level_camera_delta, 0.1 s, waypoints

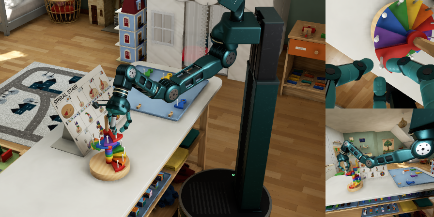R -182 1076 1592, -10 100 0, 29 3 96, 22, tips 0 -19 153, 17 10 153, -17 10 153. Base. Camera 1327, 0 52 85, 100 -1 0

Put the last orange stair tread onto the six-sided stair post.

R498464502500500500499i500500499m500500499 B500500500
